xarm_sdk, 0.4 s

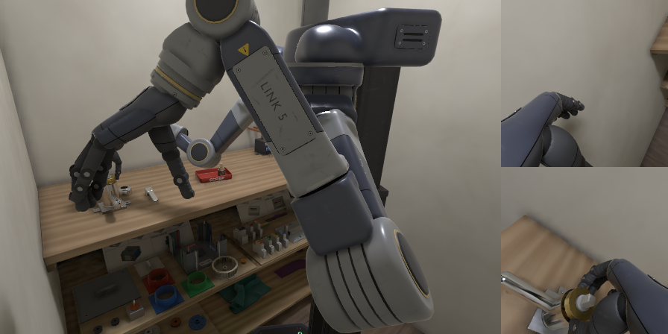R 639 -278 115, 0 0 -100, 91 41 0, 39, tips 15 20 124, 24 75 125, 6 74 124, -10 40 62, -21 40 56. L 361 336 326, 0 0 -100, -100 0 0, 96, tips 15 12 123, 21 -106 124, 4 -106 125, -13 -107 122, -28 -104 102. Base. Camera 263 684 480, -12 -94 -33, -99 12 1
right.set_servo_cartesian([639.1, -278.3, 114.8, -179.8, 0.0, 114.1])
right.set_gripper_position(346)
right.move_thumb(15.0, 20.0, 124.0)
right.move_index(24.3, 74.5, 125.1)
right.move_middle(5.7, 73.5, 124.2)
right.move_ring(-9.8, 40.1, 62.5)
right.move_little(-21.0, 39.9, 56.4)
left.set_servo_cartesian([361.1, 336.4, 326.2, 179.9, -0.1, -90.0])
left.set_gripper_position(850)
left.move_thumb(15.0, 12.0, 123.1)
left.move_index(21.1, -105.7, 124.2)
left.move_middle(4.0, -106.2, 125.3)
left.move_ring(-12.6, -106.9, 121.5)
left.move_little(-28.2, -104.4, 102.2)
base.move(0.0, 0.0, 0.0)

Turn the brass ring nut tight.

right.set_servo_cartesian([640.0, -276.9, 115.4, -179.9, 0.0, 77.3])
right.set_gripper_position(205)
right.move_thumb(20.2, 58.6, 110.0)
right.move_index(21.6, 53.7, 119.7)
right.move_middle(5.6, 55.5, 118.5)
right.move_ring(-9.7, 40.6, 58.3)
right.move_little(-20.9, 40.0, 53.2)
left.set_servo_cartesian([361.4, 337.3, 325.8, 179.8, -0.1, -90.0])
base.move(0.2, -0.1, 0.0)
